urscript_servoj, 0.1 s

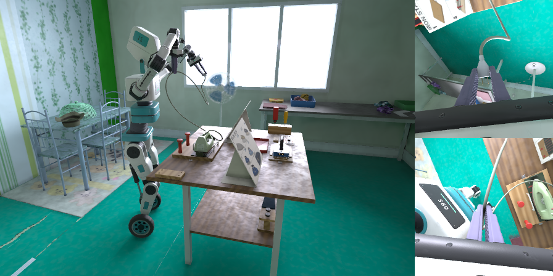R joints 138 37 -79 91 -35 109 36, 290 -111 537, -6 27 -96, 65 -72 -24, 7. L joints 128 62 -86 98 -97 104 -80, 508 401 481, 56 21 -80, -80 40 -45, 26. Torso joints 388. Base. Camera 479 -2008 679, 2 95 -32, 100 -2 0
servoj([2.4035, 0.6393, -1.3732, 1.5937, -0.6187, 1.8998, 0.6344]) # right
rq_move(242) # right
servoj([2.2386, 1.0861, -1.4991, 1.7098, -1.7004, 1.8097, -1.3919]) # left
rq_move(203) # left
set_torso([0.388])
set_base([0.000, 0.000, 0.0000])

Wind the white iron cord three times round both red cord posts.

servoj([2.2966, 0.7084, -1.3985, 1.8160, -0.6095, 1.8249, 0.6775]) # right
rq_move(255) # right
servoj([2.2399, 1.0901, -1.4994, 1.7109, -1.7075, 1.8102, -1.3962]) # left
rq_move(222) # left
